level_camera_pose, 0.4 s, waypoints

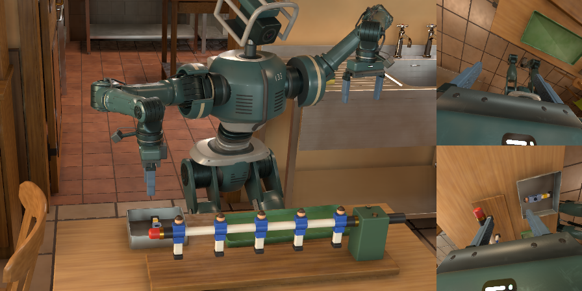R -148 759 1510, 1 100 -1, -19 2 98, 70. L 476 612 1885, 0 100 0, -91 0 -41, 110. Base. Camera 984, 2 39 92, 100 -5 0
R463690628501600499481502598070 L619653721500600500409500459110 B500500500

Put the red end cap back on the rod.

R461689639501600499481501598070
